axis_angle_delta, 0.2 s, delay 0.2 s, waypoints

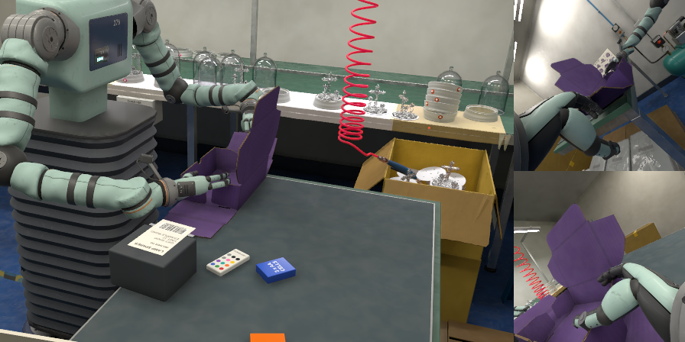R 457 -186 899, 3 99 -16, 99 -1 12, 67, tips 18 1 105, 17 80 105, 6 81 105. L 440 164 861, 19 -44 -88, -36 80 -48, 53, tips 12 -6 104, 18 -72 105, 4 -73 105. Base. Camera 899 -1275 1416, -26 88 -39, 95 30 4

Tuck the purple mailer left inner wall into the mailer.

right position: 0.0 0.0 -0.4; rotation: 0.60 0.78 0.18 0.3; gripper: 6.7; thumb: -0.5 -0.1 0.0; index: 0.0 0.0 0.0; middle: -0.3 -0.2 0.0
left position: 0.2 -1.8 2.9; rotation: 0.76 0.51 0.40 3.0; gripper: 5.3; thumb: 0.0 0.0 0.0; index: 0.0 0.0 0.0; middle: 0.0 0.0 0.0
base: 0.0 0.0 0.0
